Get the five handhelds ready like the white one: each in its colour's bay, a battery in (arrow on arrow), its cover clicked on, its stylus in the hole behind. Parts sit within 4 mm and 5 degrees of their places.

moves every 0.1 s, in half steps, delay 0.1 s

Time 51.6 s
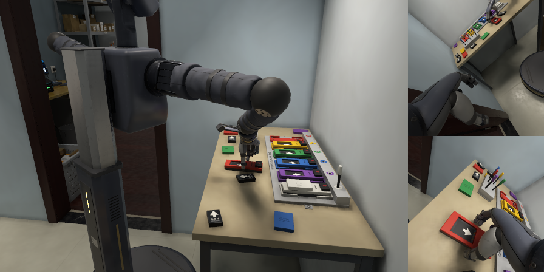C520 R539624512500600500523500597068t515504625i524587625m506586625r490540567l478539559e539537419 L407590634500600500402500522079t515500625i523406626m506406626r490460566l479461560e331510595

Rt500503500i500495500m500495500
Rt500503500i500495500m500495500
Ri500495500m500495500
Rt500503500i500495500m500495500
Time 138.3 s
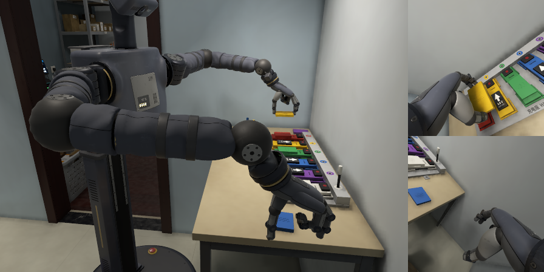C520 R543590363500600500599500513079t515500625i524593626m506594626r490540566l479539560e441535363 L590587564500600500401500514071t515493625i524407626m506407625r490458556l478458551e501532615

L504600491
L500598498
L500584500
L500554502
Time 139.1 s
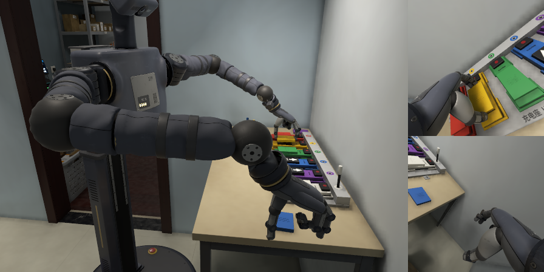C520 R543590363500600500599500513079t515500625i524593626m506594626r490540566l479539560e441535363 L592614560500600500401500514071t515493625i524407626m506407625r490458556l478458551e509537611

hold
L498504500
L496508501498502499500
L494512501
L497512503
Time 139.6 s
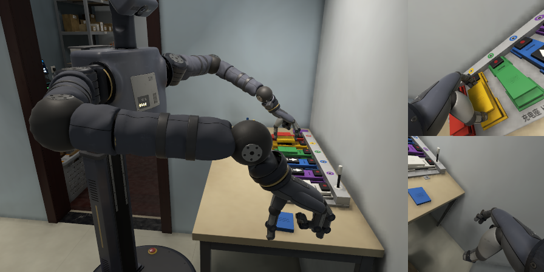C520 R543590363500600500599500513079t515500625i524593626m506594626r490540566l479539560e441535363 L592615561501600499401501515071t515493625i524407626m506407625r490458556l478458551e509537611

L498514500
L500514500
L500512500
L500510500t503452487r500499500
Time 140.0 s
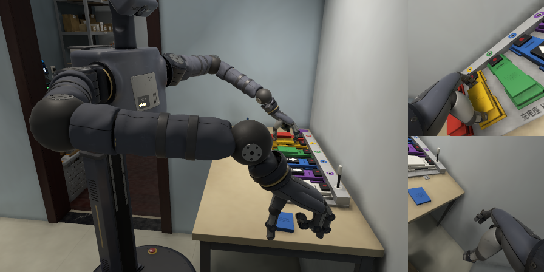C520 R543590363500600500599500513079t515500625i524593626m506594626r490540566l479539560e441535363 L592618561501600499401501515071t515493625i524407626m506407625r490458556l478458551e509538611

L500516500
L500524500
L500534500
L500544502
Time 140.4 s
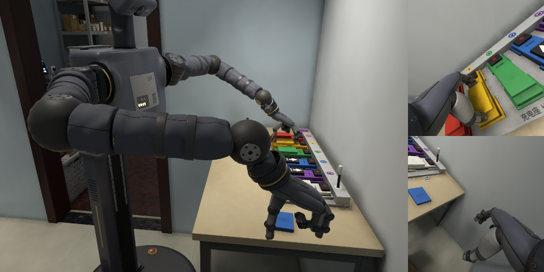C520 R543590363500600500599500513079t515500625i524593626m506594626r490540566l479539560e441535363 L592619560502600499401502515071t514494624i523408626m506408625r490457556l478458551e510538610

L499550502
L499554502
hold
L499554504
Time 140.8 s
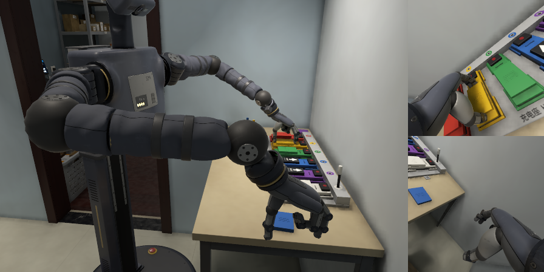C520 R542590363501600500599499513079t515500625i524593626m506594626r490540566l479539560e441535363 L592619560502600499401502515071t514494624i523408626m505408625r490457556l478458551e510539610

hold
hold
L499540504t502473497i500513500m500512499
L499524504t501500500i500501500m500501500
L499510504t500502500i500499500m500499500
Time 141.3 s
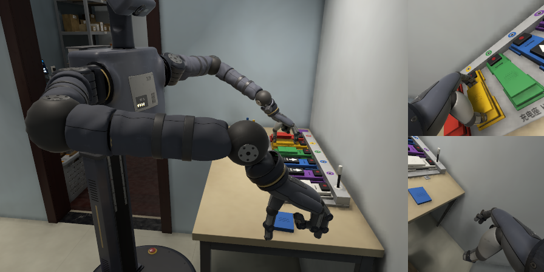C520 R542590363500600500599500513079t515500625i524593626m506594626r490540566l479539560e441535363 L592619560501600499401501515072t514494624i523407625m505407625r490457556l478458551e510539610

L499496502t500503500i500498501m500498501
L499486502t499503500i500497501m500497501
L498476500t500508499i500493500m500493500r500501502l500501501
L498460499t501514499i500490498m500489500r500500504l501503503
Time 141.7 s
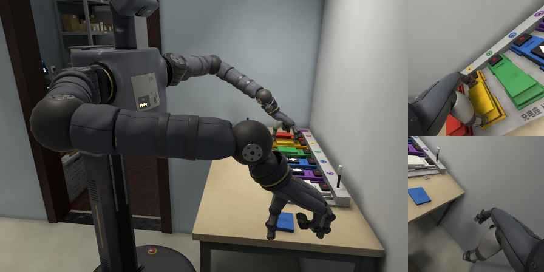C520 R543590363500600500599500513079t515500625i524593626m506594626r490540566l479539560e441535363 L592616561501600499401501515084t514501624i523402626m505402625r490457556l478458551e509537611

L500450500t501509500m501492500r500501503l500501504
L502462500i500498500m501498500r500502506l500501503
L500480500500500502500t500498501i500502501m501504500r500502505l501501505
L500494500i500504501r500501505
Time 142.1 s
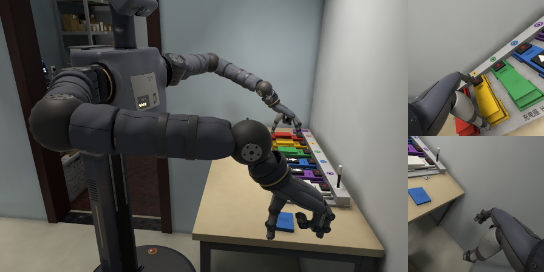C520 R543590363500600500599500513079t515500625i524593626m506594626r490540566l479539560e441535363 L592608561501600499401501515096t515510624i523395624m506396625r490459562l478460555e507535612

L500498500502500500500m500502500r500500502l501500504
Lr500500502l500500502
L500502500r500500501
hold
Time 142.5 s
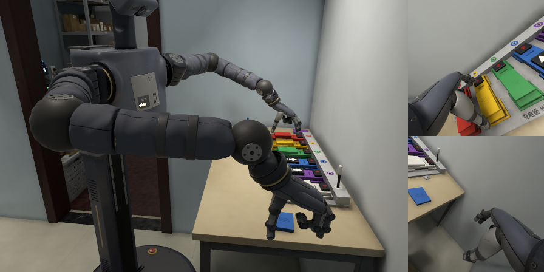C520 R543590363500600500599500513079t515500625i524593626m506594626r490540566l479539560e441535363 L592607561500600500401500515095t514508624i523399625m507399625r490460566l479461560e507535612

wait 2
Li499499500m499507500
Lt501501500i497498500m498528494
Lt501503499i494497499m499550472
Lt500504499i493497499m501546457
Lt500503499m503524463
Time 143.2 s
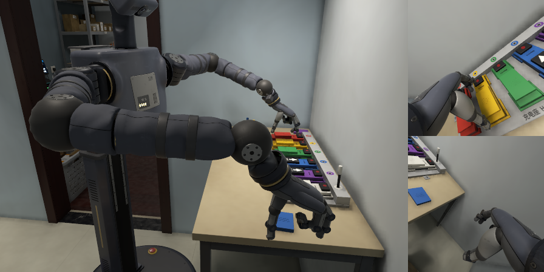C520 R543590363500600500599500513079t515500625i524593626m506594626r490540566l479539560e441535363 L592607561500600500401500515080t515509624i520396625m503432616r490460566l479461560e507535612

Lm501507481
Lm500502493
Lm500501495
Lm500500496
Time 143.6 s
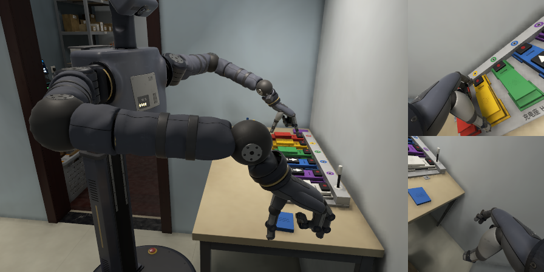C520 R543590363500600500599500513079t515500625i524593626m506594626r490540566l479539560e441535363 L592608561500600500401500515071t515512623i515396624m506457578r490460566l479461560e507535612

hold
hold
L503502505499496502500t500490501i500508501
L508502515497490503500i500512501
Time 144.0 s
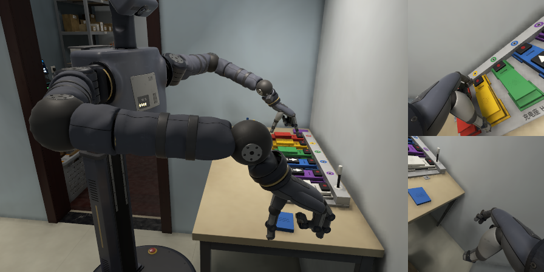C520 R543590363500600500599500513079t515500625i524593626m506594626r490540566l479539560e441535363 L592608561500600500401500514067t515509624i515399625m506457574r490460566l479461560e507535612

L520502534494476499500t500492501
L537504559492458500500t500494500i500501498
L551504584487442499500t500485501i500505501m500500499r500500499l500499499
L561504603483428496500t500497500i499500500m501500500r499500500l500499500
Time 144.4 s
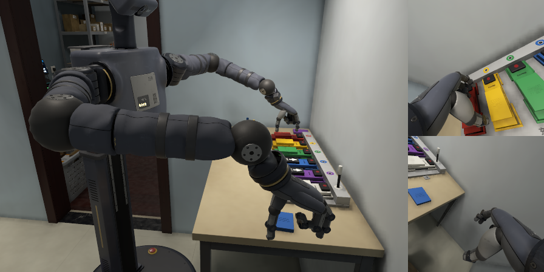C520 R543590363500600500599500513079t515500625i524593626m506594626r490540566l479539560e441535363 L598608570500600494400500491053t515499624i515408625m506457574r490460566l479461560e507536612

L566502612482420492500m500500501
L569502615484418492500i500498499m500500501
L569502615485418487500l500501500e539522474
L568504611488418484500r501500500e547522464
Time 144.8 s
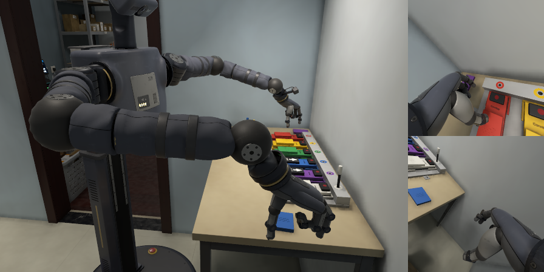C520 R543590363500600500599500513079t515500625i524593626m506594626r490540566l479539560e441535363 L613608595512598484423499436050t515498624i515408625m506457575r489460566l478460560e511539609

L564502604492422483500m500500499
L557504591494432485500
L541510568497448488500
L527518543498466492500
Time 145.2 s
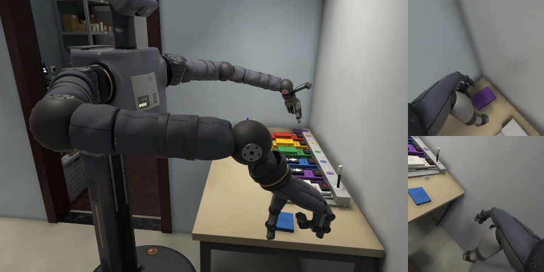C520 R543590363500600500599500513079t515500625i524593626m506594626r490540566l479539560e441535363 L627609618532594490471499404051t515498624i515408625m506456574r490460566l478461559e525546597

L513536521501482496500
L506552507
L502548501
L500532500
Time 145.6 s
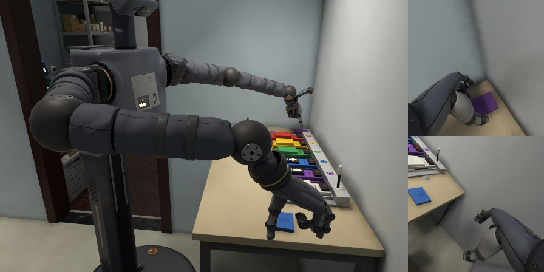C520 R543590363500600500599500513079t515500625i524593626m506594626r490540566l479539560e441535363 L629618621534594492479500402051t515498624i515408625m506457574r490460566l478461559e530551590

L500514498
hold
hold
L500502500
hold
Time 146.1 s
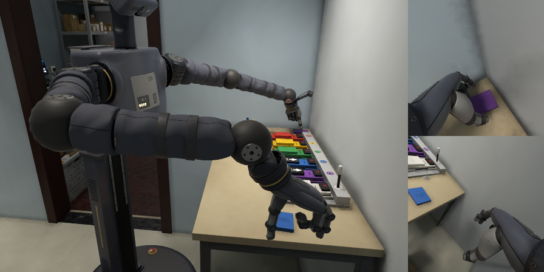C520 R543590363500600500599500513079t515500625i524593626m506594626r490540566l479539560e441535363 L629619621535594493479500402051t515498624i515408625m506457574r490460566l478461559e530552590

L500504500t500496500i500504500
L500510500t500495500i500505500
L502518500t500495500i500505500
L504528499t500495500i500505500
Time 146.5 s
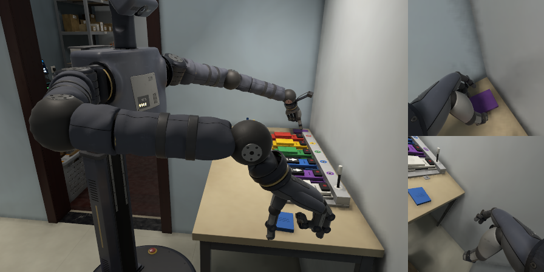C520 R543590363500600500599500513079t515500625i524593626m506594626r490540566l479539560e441535363 L629620621534594493478500402045t515494624i515413625m506457574r490460566l478461559e530553589

L504534499498498499500t500496500i500505500
L500532500t500496500i500505500
L498524500500500500500t500496500i500505500
L500512500t500496500i500505500
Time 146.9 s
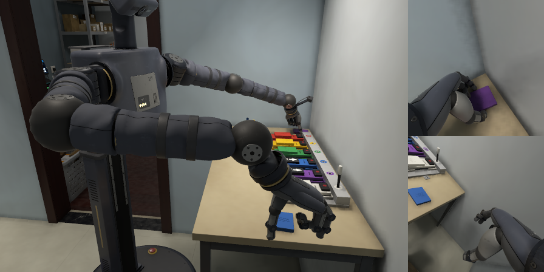C520 R543590363500600500599500513079t515500625i524593626m506594626r490540566l479539560e441535363 L630627621535593492479499402036t515488624i515420625m506457574r490460566l478461559e532557584

Lt500497500i500505500
Lt499500500i500501500
Lt501483498i502517497m500500499r500500499l501499499
Lt503465492i504533491m500500497r500500497l501499497
Lt505454484i506543483m500500497
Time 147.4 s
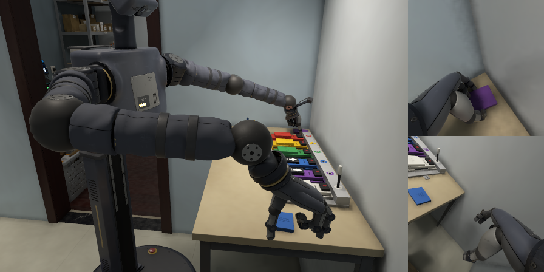C520 R543590363500600500599500513079t515500625i524593626m506594626r490540566l479539560e441535363 L630627621535593492479499402032t515487624i515423625m506456573r490460565l479461559e533558583

Lm500500497r500500497l500500497
Lt504453483i506545482m500500497r500500497
Lm500500497l500500498
L500492500i507546481m500500497r500500497l501499498
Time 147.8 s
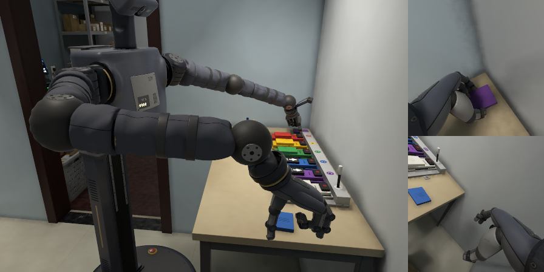C520 R543590363500600500599500513079t515500625i524593626m506594626r490540566l479539560e441535363 L630628621535593492479499402030t516484624i516422625m506456569r491460561l479460555e533558583

L500478500
L498452500t505456484i506547481m500500497r500499497l500499498
L497430497500502500500
L492436483500512500500m500500497r499499498l500500498
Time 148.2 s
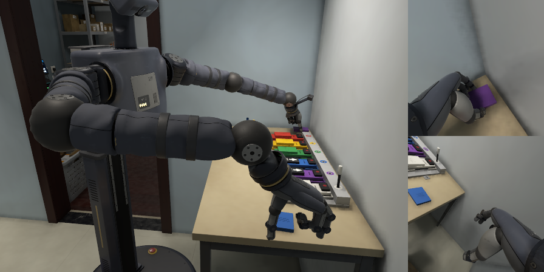C520 R543590363500600500599500513079t515500625i524593626m506594626r490540566l479539560e441535363 L630622621535593492479499402029t515483624i514421625m506456566r491459559l479459553e531554587

L487454464500526500500e464460554
L478478435500546500500m500499498r499499499l500499499e452462559
L468496407500564500500
L459502388498576500500
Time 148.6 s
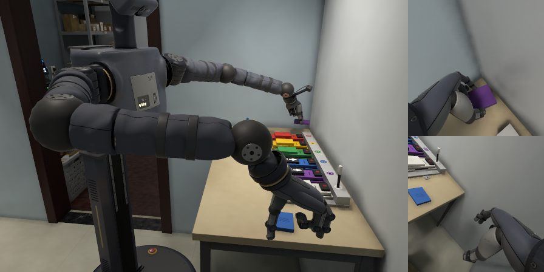C520 R543590363500600500599500513079t515500625i524593626m506594626r490540566l479539560e441535363 L627611612533593486460500408030t515483624i515421625m506456563r490458557l479459551e523546599

L457502379498582500500r500499499
L457502372498584500500
L459502372498586500500
L462502375498584500500
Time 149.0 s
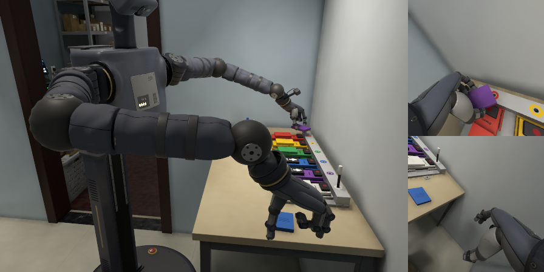C520 R543590363500600500599500513079t515500625i524593626m506594626r490540566l479539560e441535363 L616611582516594469412499453030t515483624i515421625m506455562r490457556l478458551e513540608

L462500375498582499500
L462500375498582499500
L462500375498582499500
L463502371500584500500e537522466
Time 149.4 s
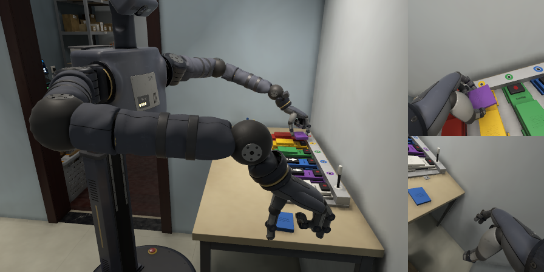C520 R543590364500600500599500513079t515500625i524593626m506594626r490540566l479539560e441535363 L607611556495593465401500513030t515483624i515421625m506455562r490457556l478458551e516543606

L462502367500586500500
L462500365498586500500
L458502368498584500500
L458500368498584500500
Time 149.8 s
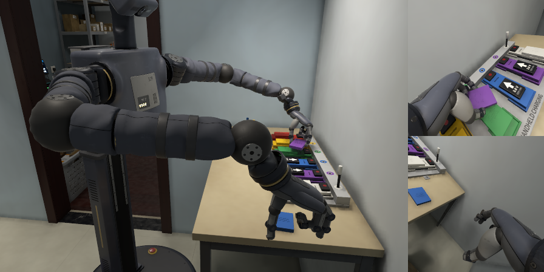C520 R543590363500600500599500513079t515500625i524593626m506594626r490540566l479539560e441535363 L597611527475593475429500570030t515483624i515421625m506455562r490457556l478458551e528550593

L458500368500584500500
L457502370500582500500e561524378
L459502378500576500500e554512372
L466500401500562500500e537506386
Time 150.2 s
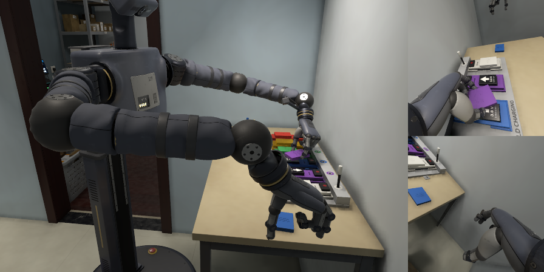C520 R543590363500600500599500513079t515500625i524593626m506594626r490540566l479539560e441535363 L588611499464593494484500599030t515483624i515421625m506455562r490457556l478458551e541556567

L475502430500544500500e524504410
L487508462500526500500
L494516485500512500500
L497516497
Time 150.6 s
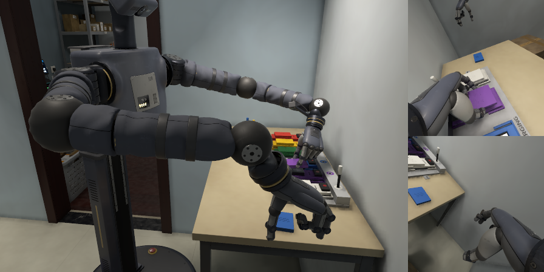C520 R543590363500600500599500513079t515500625i524593626m506594626r490540566l479539560e441535363 L583612486464593505513500599030t515483624i515421625m506455562r490457556l478458551e544557553

L500512500
L500506500
Lt506456484
hold
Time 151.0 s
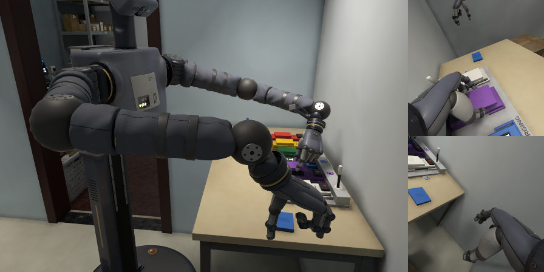C520 R543590363500600500599500513079t515500625i524593626m506594626r490540566l479539560e441535363 L583614486464593505514500599030t515483624i515421625m506455562r490457556l478458551e544558553

hold
L500508500500498502500
L500514500499496504500
L500514500
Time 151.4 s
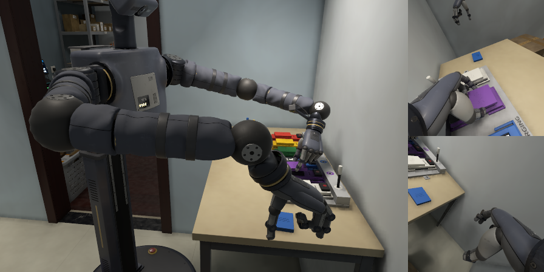C520 R543590363500600500599500513079t515500625i524593626m506594626r490540566l479539560e441535363 L583615486463593505513500599030t516483624i515422625m506455562r490457556l478458551e544558552

L500514500500498502500
L500512500
L500512500
L500512500
